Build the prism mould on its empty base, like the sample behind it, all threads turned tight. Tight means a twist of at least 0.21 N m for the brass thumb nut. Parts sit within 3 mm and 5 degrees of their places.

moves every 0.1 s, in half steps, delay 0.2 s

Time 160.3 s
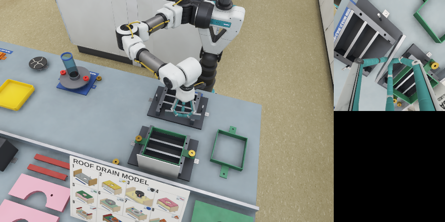C555 R526725401503600499486499401004t500488698i504505696m496505696e463667462

R484520528501512497500
R497514514
R503506505
hold
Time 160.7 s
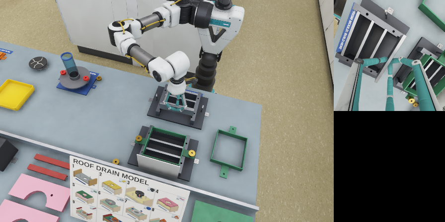C555 R520728409507600498474500404004t500488698i504505696m496505696e454670472

R503496501
hold
hold
hold
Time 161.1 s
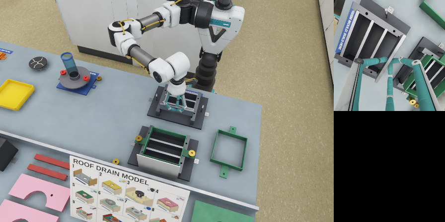C555 R520729409506600498473500404004t500488698i504505696m496505696e454671472

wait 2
R501502502502500496500t500525489i475483485m525482485
R499508503503500493500t500526489i474482485m526482485
R498512501m527482484
R499510503
R502506503499500498500
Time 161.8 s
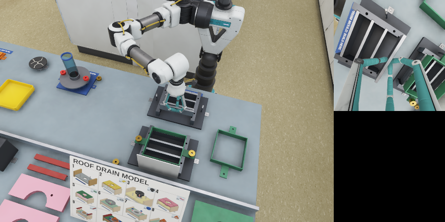C555 R520731409509600499474502404004t500488698i504506696m496505696e453673473

R504500507
R505496509
R506494510
R505496509502500503500e500494500
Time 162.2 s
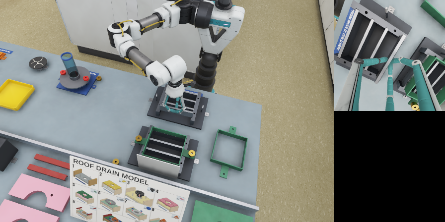C555 R520732409510600499474502404004t500488698i504506696m496506696e452673474

R502498503501500506500e506490494
R501500497503500510500
R501500495503500512500
R501500495503500512500
